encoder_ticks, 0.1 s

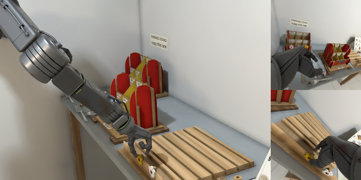R joints 7 61 -52 83 4 -27 75, 409 -423 42, -1 -5 -100, 98 -18 0, 16, tips 13 19 104, 13 60 105, 5 37 62, -9 34 55, -18 32 50. L joints 24 63 -49 81 138 -40 -25, 481 284 223, -16 -78 -60, -98 17 4, 14, tips 13 -21 104, 13 -58 105, 6 -36 62, -8 -34 55, -18 -33 50. Torso joints 932. Base. Camera -193 -1320 612, 53 79 -31, 82 -57 -6
2131,2737,1451,2997,2096,1740,2900,16,13,19,104,13,60,105,5,37,62,-9,34,55,-18,32,50,2320,2766,1491,2967,3621,1590,1765,14,13,-21,104,13,-58,105,6,-36,62,-8,-34,55,-18,-33,50,932,0,0,2048

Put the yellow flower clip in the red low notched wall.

2129,2720,1454,2972,2083,1750,2900,16,13,19,104,13,60,105,5,37,61,-9,34,55,-18,32,50,2320,2767,1491,2967,3621,1590,1764,14,13,-21,104,13,-58,105,5,-37,61,-8,-34,55,-17,-33,50,933,0,0,2048
